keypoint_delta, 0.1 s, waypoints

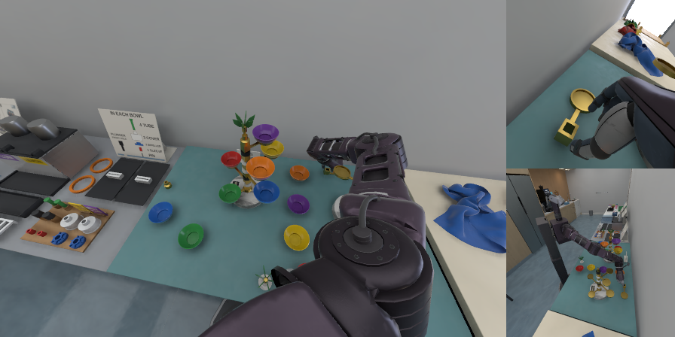R 362 600 520, 11 96 26, 98 -7 -17, 28, tips 13 11 104, 13 68 105, 5 36 63, -8 34 55, -18 33 50. Base. Head -36 49. Camera 661, 0 76 65, 100 0 0

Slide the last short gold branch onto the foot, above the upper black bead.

R501510503508499498490500501t501508499i501492499m500500498r500500499l500500500 B500500500 E504500
